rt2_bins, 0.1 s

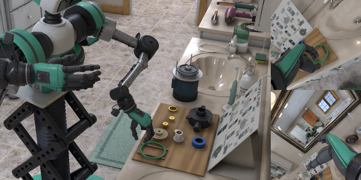R 426 -335 584, 31 95 -4, 95 -31 6, 96, tips 15 -12 123, 21 106 124, 4 106 125, -13 107 122, -28 104 102. L 424 46 68, -1 1 -100, -98 -22 0, 23, tips 15 -28 124, 23 -66 125, 6 -66 125, -10 -40 66, -21 -39 60. Base. Camera 1015 -1106 1077, -41 75 -51, 87 50 4

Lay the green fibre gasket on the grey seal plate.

0 128 128 128 128 128 128 0 128 128 128 128 128 128 128 128 128 128 128 128 128 128 128 128 128 128 128 128 128 192 128 128 128 128 128 128 128 128 128 128 128 128 128 128 128 128 128 128
